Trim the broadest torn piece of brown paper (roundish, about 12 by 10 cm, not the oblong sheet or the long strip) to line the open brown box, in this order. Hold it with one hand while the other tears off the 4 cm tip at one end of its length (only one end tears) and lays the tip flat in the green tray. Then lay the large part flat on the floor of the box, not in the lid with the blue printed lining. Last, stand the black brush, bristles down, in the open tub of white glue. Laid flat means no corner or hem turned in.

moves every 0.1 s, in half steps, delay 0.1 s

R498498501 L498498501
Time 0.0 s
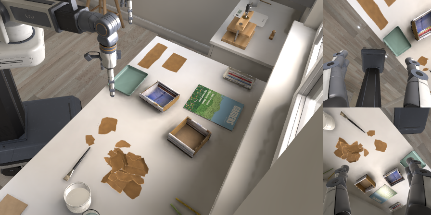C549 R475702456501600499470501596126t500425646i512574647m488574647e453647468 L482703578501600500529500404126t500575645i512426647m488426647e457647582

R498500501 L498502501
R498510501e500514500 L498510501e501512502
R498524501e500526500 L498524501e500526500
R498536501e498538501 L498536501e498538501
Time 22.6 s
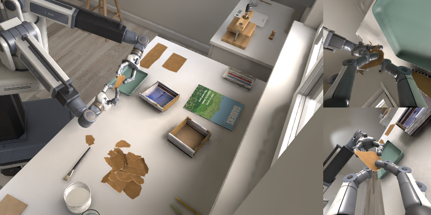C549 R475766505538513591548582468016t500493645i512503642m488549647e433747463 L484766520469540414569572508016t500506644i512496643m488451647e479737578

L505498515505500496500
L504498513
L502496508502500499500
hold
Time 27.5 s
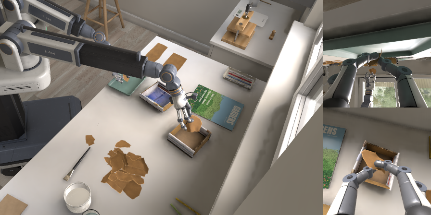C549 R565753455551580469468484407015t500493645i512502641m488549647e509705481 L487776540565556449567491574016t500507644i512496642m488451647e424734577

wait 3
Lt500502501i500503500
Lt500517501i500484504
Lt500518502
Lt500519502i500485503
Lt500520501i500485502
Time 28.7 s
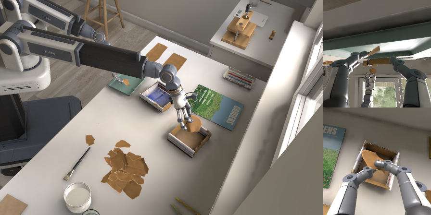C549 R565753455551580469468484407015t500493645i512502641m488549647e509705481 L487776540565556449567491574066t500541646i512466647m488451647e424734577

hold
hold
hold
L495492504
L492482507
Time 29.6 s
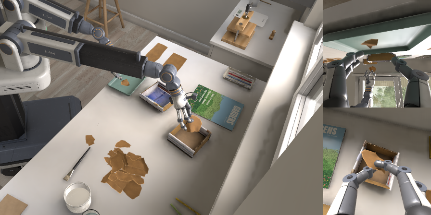C549 R565753455551580468468484407015t500493645i512502641m488549647e509705481 L485768543565556449567491574068t500542646i512462647m488451647e422726580

R503520497492506500500 L516420533
R505530496489508499500 L515428529
R503542497492506500500 L511446522
R501550497494504500500 L507464515
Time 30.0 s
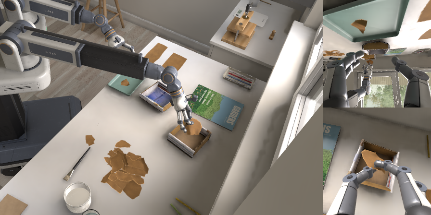C549 R566759454549578461464478409015t500493645i512502641m488549647e511712484 L489752549565557449567491574068t500542646i512462647m488451647e425715585

R499548498 L504482507
R498544501
R498534501
R498526501
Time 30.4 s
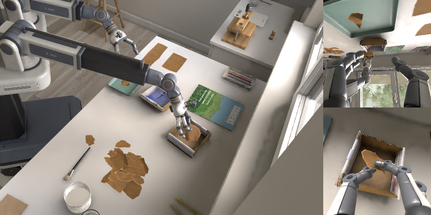C549 R566770454548577459463476410015t500493645i512502641m488549647e511721484 L490749550565556449567491574068t500542646i512462647m488451647e425714586

R498514501
R498506501
R498500501
hold
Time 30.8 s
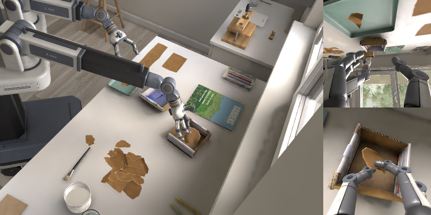C549 R566773454549577459463476410015t500493645i512502641m488549647e512723484 L490749550565556449567491574068t500542646i512462647m488451647e425714586

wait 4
R498494501
hold
hold
L498496501
hold
Rt500484501i500517506
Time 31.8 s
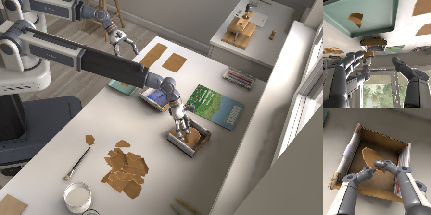C549 R566773454549577459463476410015t500493645i512502641m488549647e511723484 L490749550565556449567491574068t500542646i512462647m488451647e425713586

Rt500482502
Rt500482501i500517505
Rt500480500i500515502
Rt500481499i500515501
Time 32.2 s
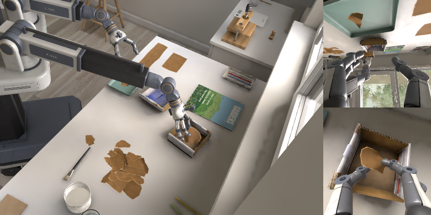C549 R566773454549577459463476410050t500469646i512522647m488549647e511723484 L490749550565556449567491574068t500542646i512462647m488451647e425713586

Ri500515500
Ri500513500
hold
hold
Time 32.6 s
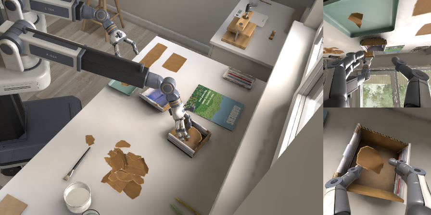C549 R566773454549577459463476410067t500458645i512536647m488549647e511723484 L490749550565556449567491574068t500542646i512462647m488451647e425713586

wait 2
R497494503
R493490504
R488484508
R487480510
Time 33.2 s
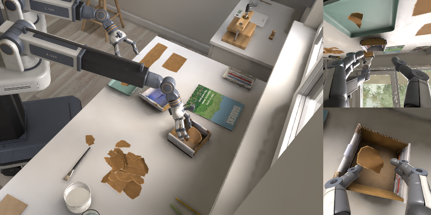C549 R565772454549577459463476410068t500458645i512537647m488549647e510722485 L490749550565556449567491574068t500542646i512462647m488451647e425713586

R485470513
R485460513
R487448510
R490442507
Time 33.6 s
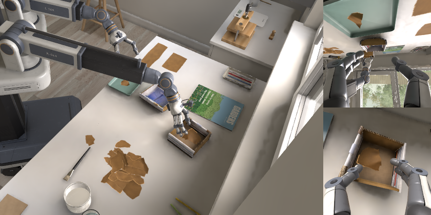C549 R563765457549577459463476410068t500458645i512537647m488549647e507716487 L490749550565556449567491574068t500542646i512462647m488451647e425713586

R493438504
R495442504
R497456503
R497472503
